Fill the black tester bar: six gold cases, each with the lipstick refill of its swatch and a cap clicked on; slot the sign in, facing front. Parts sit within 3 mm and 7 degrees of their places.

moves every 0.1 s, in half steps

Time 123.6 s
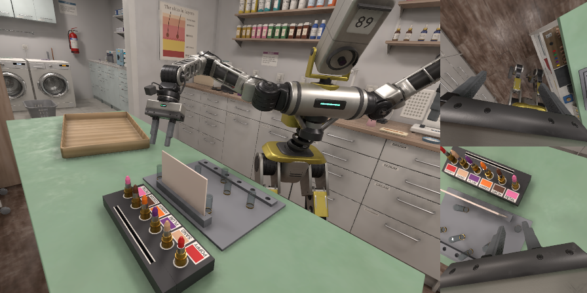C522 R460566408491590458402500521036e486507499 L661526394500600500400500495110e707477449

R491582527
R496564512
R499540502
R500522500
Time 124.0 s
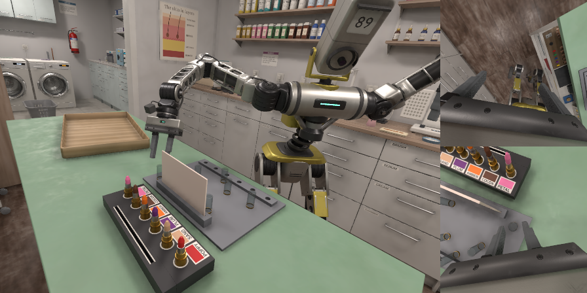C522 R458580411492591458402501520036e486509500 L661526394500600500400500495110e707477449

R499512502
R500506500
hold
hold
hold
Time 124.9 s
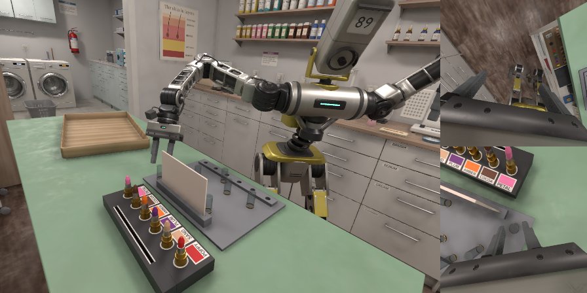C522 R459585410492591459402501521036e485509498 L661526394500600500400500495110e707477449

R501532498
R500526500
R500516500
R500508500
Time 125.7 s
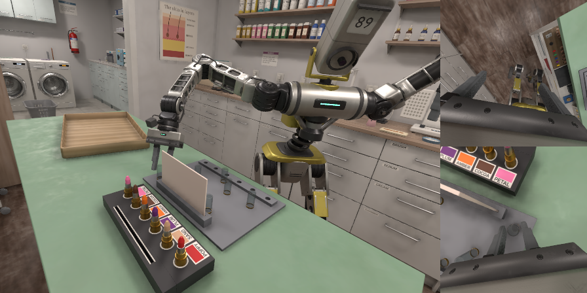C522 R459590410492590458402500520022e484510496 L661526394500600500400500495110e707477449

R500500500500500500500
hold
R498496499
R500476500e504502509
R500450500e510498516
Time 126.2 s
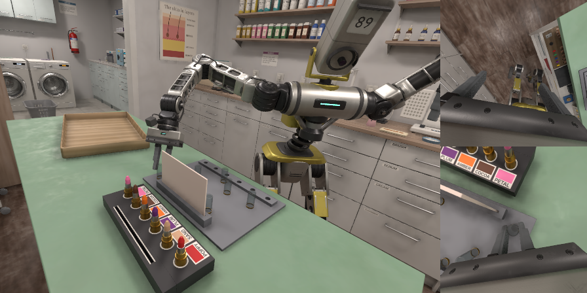C522 R459589410492591459402500520021e484510497 L661526394500600500400500495110e707477449

R498424495e511492514
R496406489503496499500e506492505
R492400480503494499500
R489404468503490499500
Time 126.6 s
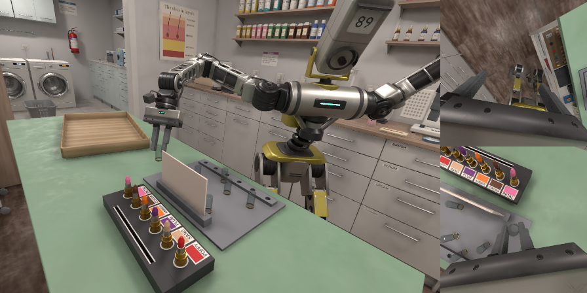C522 R458569408493591459402500518021e485509498 L661526394500600500400500495110e707477449

R483418449505486498500
R474434431507480499500
R469462415509476500500
R466486407511474501500
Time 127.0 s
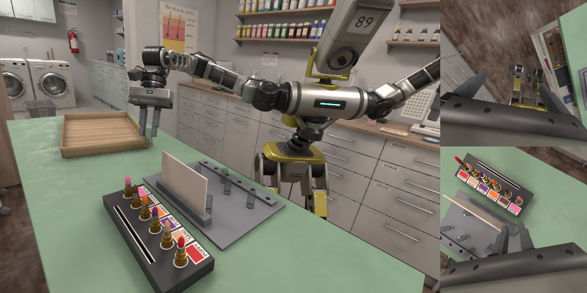C522 R454555397498593462400500507021e478510482 L661526394500600500400500495110e707477449

R465510409511474501500
R467526419510476503500
R476540441506484501500
R485548463504490502500
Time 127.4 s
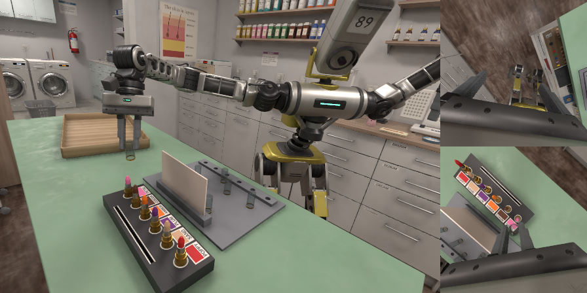C522 R448559377505595471401501487021e472522459 L661526394500600500400500495110e707477449

R491540482
R496528494
R498514499
R500508500
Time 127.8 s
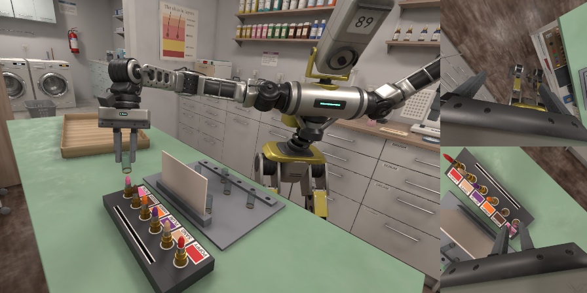C522 R446566375504596471401500485021e472524457 L661526394500600500400500495110e707477449

hold
hold
hold
R501524498
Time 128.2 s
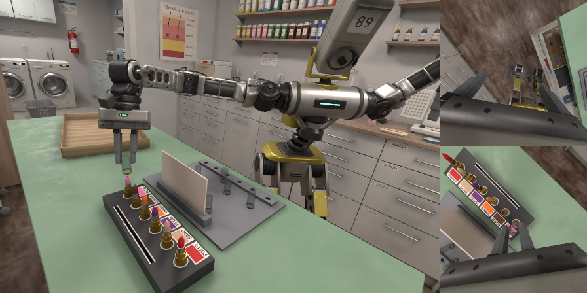C522 R447566375504596471401500485021e472524457 L661526394500600500400500495110e707477449

R500548496
R500552496
R501538498
R502524501
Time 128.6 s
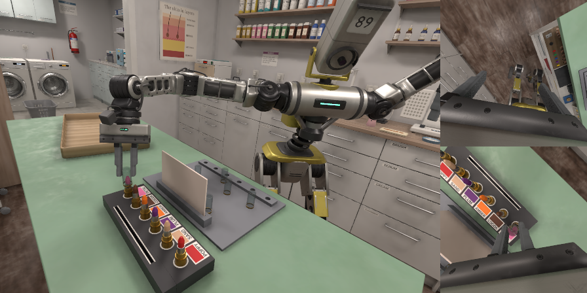C522 R447576374504596471401500485021e472524457 L661526394500600500400500495110e707477449

R499514502
R498506504
R499500506
R499498506
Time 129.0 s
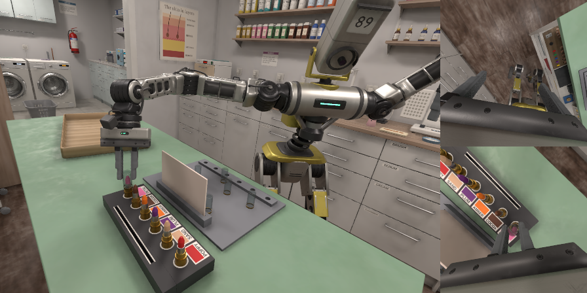C522 R447577375504596471401500485021e472523458 L661526394500600500400500495110e707477449

R500498504
R499502502
R499506502
R500508500494500499500
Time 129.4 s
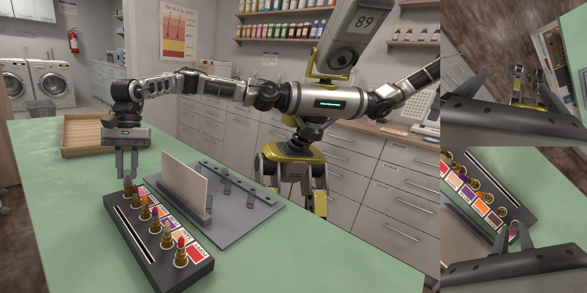C522 R446578376504596471401500485021e472523458 L661526394500600500400500495110e707477449

R500510500486500497500
R499510502481500497500
R499510502481500497500
hold
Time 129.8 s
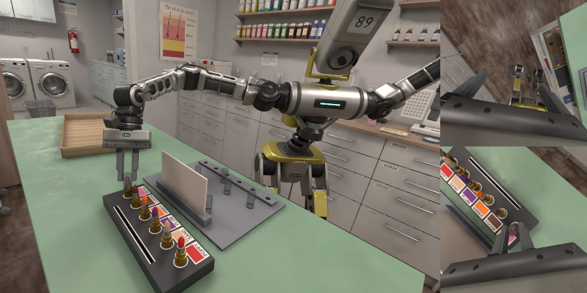C522 R446579376506591459401500485021e473519463 L661526394500600500400500495110e707477449

hold
R500506500500500500500
hold
hold
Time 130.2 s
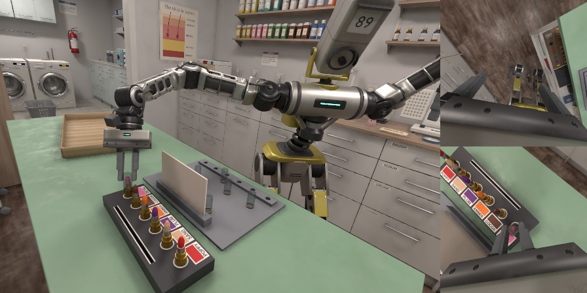C522 R446579376506590458401500486021e473518464 L661526394500600500400500495110e707477449

R501512498
R502516496
R502522496
R502528496
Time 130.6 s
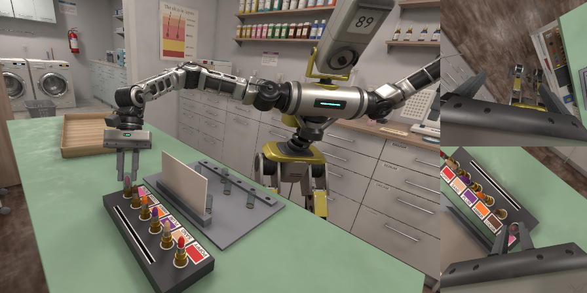C522 R446580376506590457401500486021e473518464 L661526395500600500400500495110e707477449

hold
hold
R501514498
R502506501
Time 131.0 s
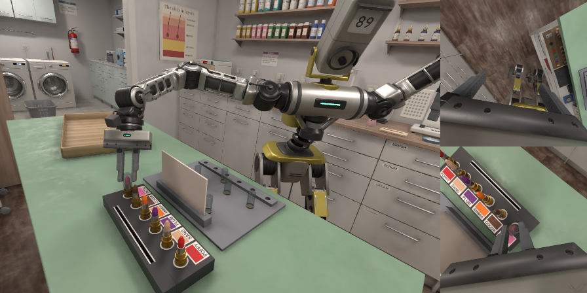C522 R446580376506590457401500486021e473518464 L661526395500600500400500495110e707477449

R501504503
hold
hold
hold
R502504501503500499515
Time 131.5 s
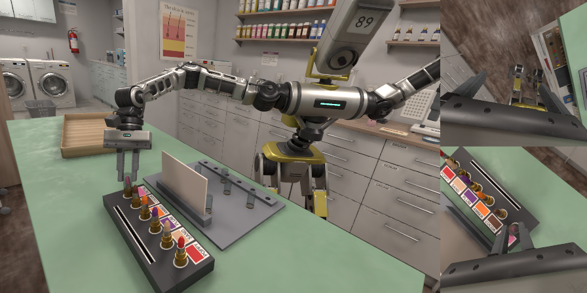C522 R446580376506590457401500486021e473518464 L661526394500600500400500495110e707477449

hold
R500500500
hold
R500488500
